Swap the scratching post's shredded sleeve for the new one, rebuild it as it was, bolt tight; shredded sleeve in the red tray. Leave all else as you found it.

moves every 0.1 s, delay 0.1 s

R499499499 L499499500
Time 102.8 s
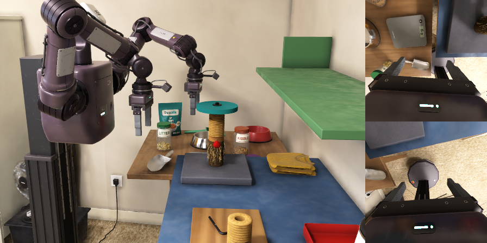C515 R466592553500600500483500401110e424497490 L513595633500600500483500401110e455510680

R499498499 L499497500
R499494500e501494501 L499493499e502494499
R498488500e502487501 L499487499e502487499
R498482499e502482500 L498482499e502481499
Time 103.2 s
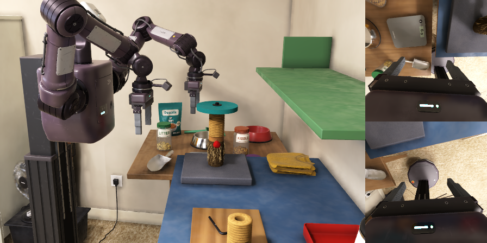C515 R466590553500600500483500401110e424494490 L513592633500600500483500401110e455507680

R498478499e501480500 L498478500e501479498
R499473500e498479500 L499473500e500477498
R499475500e499479501 L499475499e501478498
R499478499e500479501 L498477499e501479498
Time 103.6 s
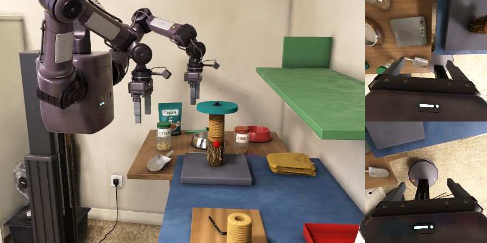C515 R466579553500600500483500401110e423485490 L513581633500600500483500401110e455498680

R499481499e502480501 L498480499e502480499
R499480500e502480500 L499480499e502480499
R499479500e502480501 L499480500e502480498
R499480500e502480501 L499480500e502480499
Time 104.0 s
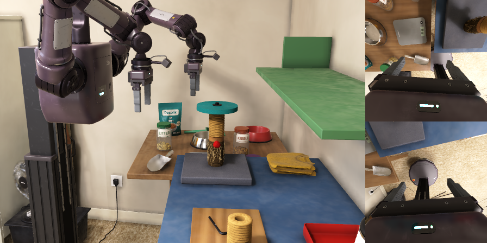C515 R466571553500600500483500401110e423479490 L513574633500600500483500401110e455491680

R498480499e502480501 L499480499e502480499
R498480499e501480500 L498479499e502479498
R499480499e501480501 L498479499e502479498
R499479499e501480501 L499479499e502479499
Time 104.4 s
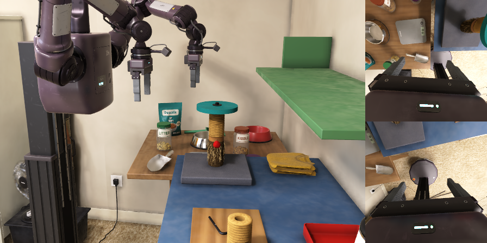C515 R466561553500600500483500401110e423468490 L513564633500600500483500401110e455480680

R499480500e502480501 L499480500e502480499
R498480500e501480501 L499479500e502480499
R498480500e501480501 L498480500e502480499
R499480499e502480500 L498480499e502480499
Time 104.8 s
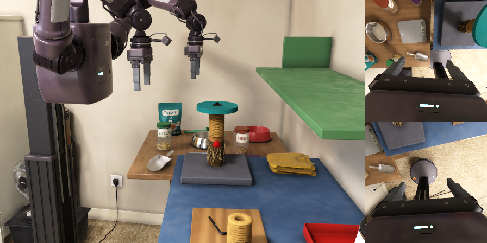C515 R466553553500600500483500401110e423461490 L513556633500600500483500401110e455473680

R499483499e504480501 L498483499e503481499
R498489499e505484501 L499488499e504485499
R498495499e504492501 Le503492499
L499498500
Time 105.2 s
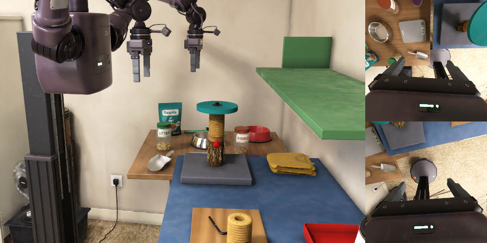C515 R466547553500600500483500401110e424452490 L513550633500600500483500401110e455465680

hold
hold
hold
R501500494500509500460e508507493 L498499499500500500460
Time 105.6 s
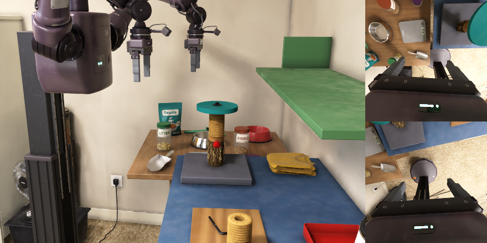C515 R466547553500600500483500401110e424452490 L513550633500600500483500401110e455465680

R505500488500520500460e515515484 L499499499500500500460
R508501480500531500460e514518480 L499499499500500500460
R511502475500539499500e508516481 L499499498500500500460
R511503473500543499500e507519480 L498499499500500500460
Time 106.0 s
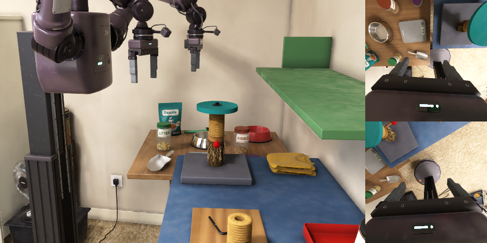C515 R470548545500600500443500418099e429459482 L513550633500600500483500401076e455465680

R510504472500544500460 L498498500500500499460
R510505473499544500460 L498498500500500499460
R511505473499544500460e498507491 L498499500500500500460
R512506474500544499470e496507491 L499500500501500500460
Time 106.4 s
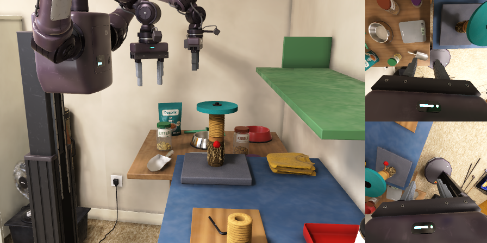C515 R475551533499600500404499471042e429465475 L513550633500600500483500401032e455465681

R512508474500544499500e499509491 L499500500501500500468
R511510473499544500500e502511490 L499499499500500500500
R511512473499544500500e503512491
R511514473500544500500e502513490
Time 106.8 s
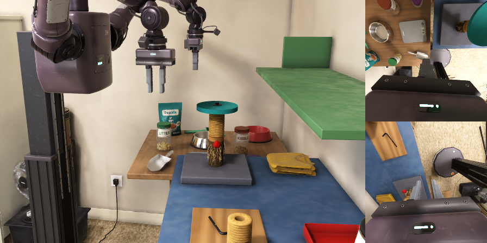C515 R481555522500600500407500537026e429470470 L513550633500600500483500401000e455465680

R511515474500544499500
R511517474499543499500
R511520473499544500500
R512522473500544500500
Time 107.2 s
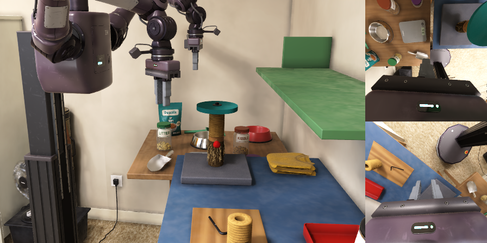C515 R487563510499600500451500587026e430477466 L513550633500600500483500401000e455465680

R512524474500544499500e504515494
R511526474500544499500e505517494
R511528474499544500500e508520493
R511531474499544500500e509520494
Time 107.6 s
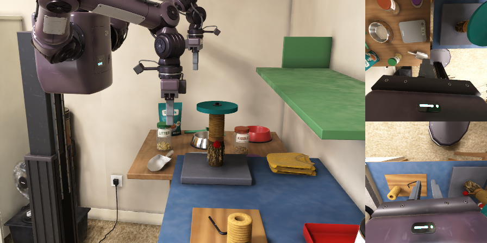C515 R492573500499600500507500600026e430483463 L513550633500600500483500401000e455465680

R512534474500544499500e508519495
R512537474500544499500
R511539474500544500500
R511540474499544500500e511530496
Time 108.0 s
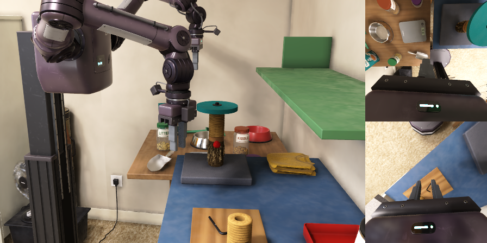C515 R498591487499600501574500567026e435494460 L513550633500600500483500401000e455465680

R511539475499542499500e511528498
R508533480500534499500e509526499
R506522487500524499500e507520500
R502510493500513500500
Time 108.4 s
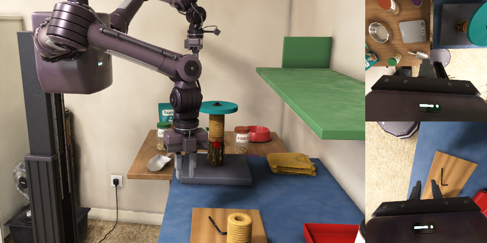C515 R502605478499600501597500525026e437504459 L513550633500600500483500401000e455465680

hold
hold
R499499501
hold
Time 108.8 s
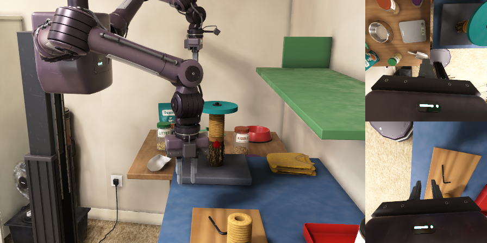C515 R503607477499600501598501519026e438506459 L513550633500600500483500401000e455465680

hold
R499499501 L498499501
R498498502
hold
hold
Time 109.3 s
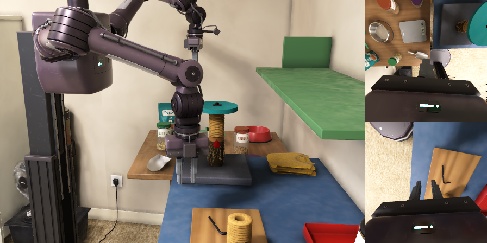C515 R503606477499600501598500519026e438506459 L513550633500600500483500401000e455465681

hold
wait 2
L499499503
L501497506499499499500
L503495510497499498500
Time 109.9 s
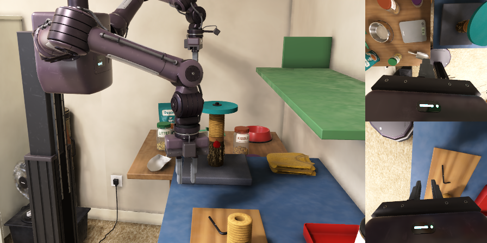C515 R503607477499600501598501519026e438506459 L513549634501600500483500401000e454465681

L504493514496499497500
L505492518496498496500e489503511
L505492520495498496500e486503512
L505492522494498496500e485508514
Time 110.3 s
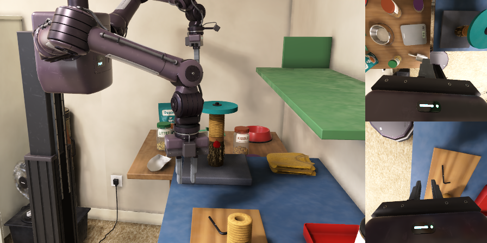C515 R503606477499600501598501519026e438506459 L516546641506600493486494401000e448467687

L506493524493498495500e484512517
L506494524493499494500e483515519
L505496524492500494500e483519520
L504499523491501494500e484523520
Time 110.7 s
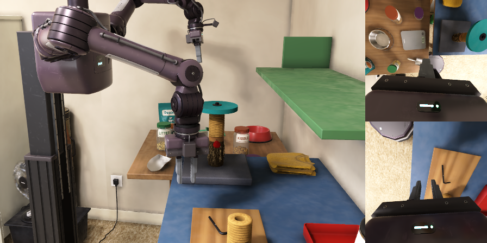C515 R503606477499600501598500519026e438506459 L518544650513598484486486402000e442472694

L504501520490501494500e485526520
L504504515489503493500e487529518
L505508509489504493500
L505510502489506493500
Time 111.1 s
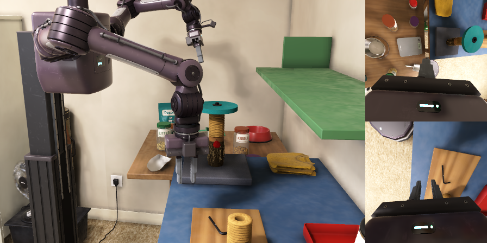C515 R503606477499600501598501519026e438506459 L521545658522592468481471406000e434485703

L506512495489508492500
L508512488489510492500e505540510
L509512480490511492500e512540506
L509513472490513492500e517539503
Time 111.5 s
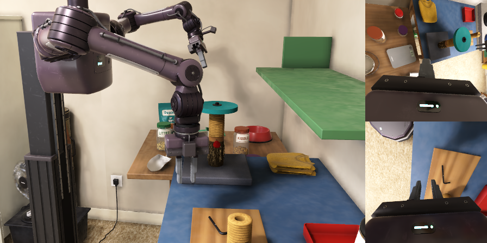C515 R503606478499600501598501519026e438506459 L526551654526581447463458417000e434505709

L508511465491515491500
L508508459493517490500e526535495
L507506455495518489500e531532492
L507502451496518489500e533525488
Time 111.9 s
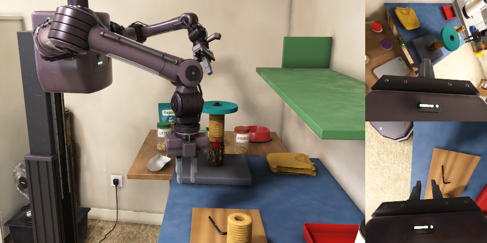C515 R503606478499600501598501519026e438506459 L530556637522570432437457435000e444519707

L506500450497518489500e535520485
L503498450499519489500e537514482
L501497451500519488500e536508481
L499495454501518488500e532503481
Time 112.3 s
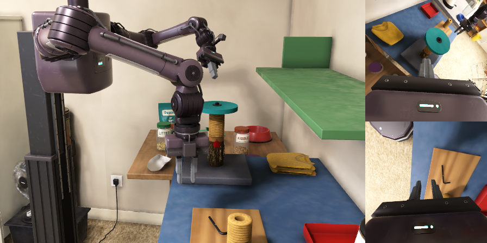C515 R503606477499600501598501519026e438506459 L533556615513566426415468457000e459525701

L497495458502517489500e531499480
L496495461503516489500e528495480
L496495466503514489500e524493482
L496495471503513490500e521491483
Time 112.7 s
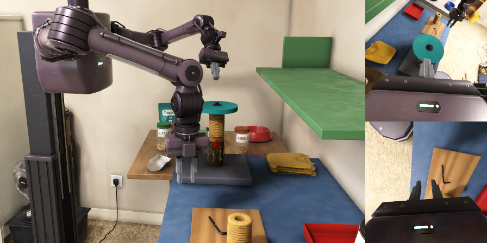C515 R503606477499600501598501519026e438506459 L532554597506568427403485479000e470523693

L495496475503511492500e520493483
L495496480503509493500e517494485
L496497484503508494500e513491487
L497498489502506495500
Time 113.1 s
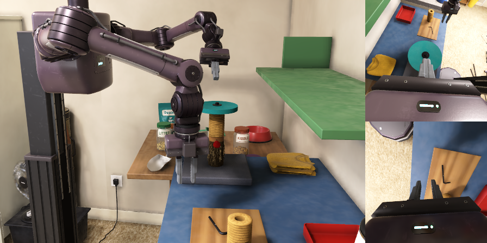C515 R503607477499600501598501519026e438506459 L531553588502571430400496494000e477519687

L497498493501504496500
L497499496501503498500
hold
hold
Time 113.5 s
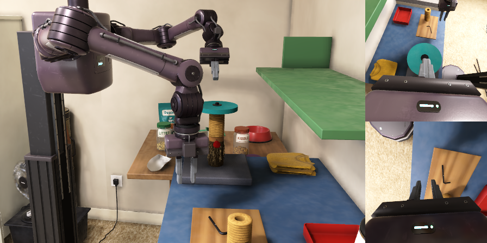C515 R503606477499600501598501519026e438506459 L531552585501572431400500498000e478518686

hold
hold
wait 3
B503497504
B511488515
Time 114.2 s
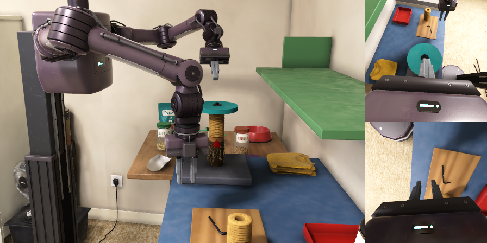C515 R503606477499600501598500519026e438506458 L531552586502572431400500498000e478519686

B521477528
R502502497500500500500 L502501497 B526472535
B523475531
B514485518
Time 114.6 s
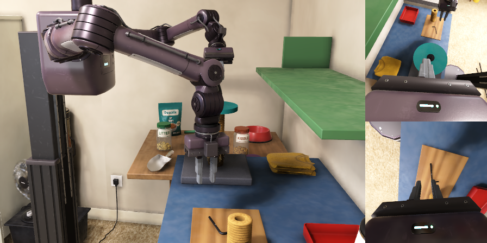C515 R521607475499600501596501528026e458506451 L539553585508572431401500488000e477519681

hold
hold
hold
hold
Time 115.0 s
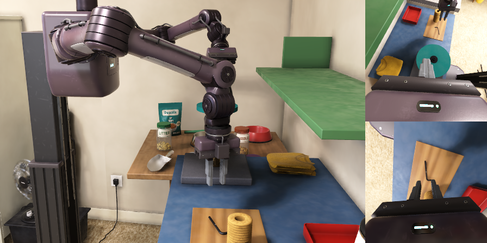C515 R521605477500600500596500529026e459506450 L537552587509572431401500488000e475519681

hold
hold
hold
hold
